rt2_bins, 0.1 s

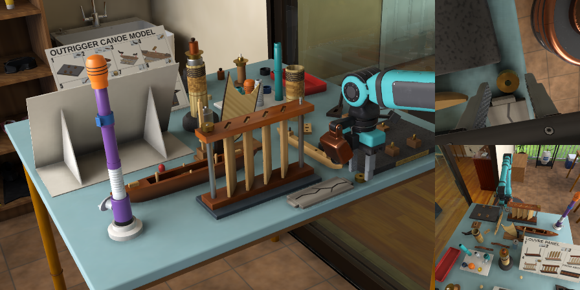R 458 182 31, 0 0 -100, -94 -34 0, 46. Camera -693 697 724, 89 -12 -44, -17 -98 -7

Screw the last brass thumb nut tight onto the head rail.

0 128 128 126 128 128 128 147
